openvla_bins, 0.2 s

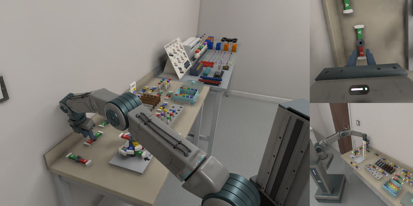R -319 159 1090, 13 70 70, 91 20 -37, 28. Base. Camera 1491, 2 -89 -46

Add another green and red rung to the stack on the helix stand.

128 142 135 128 128 128 64 128 128 128
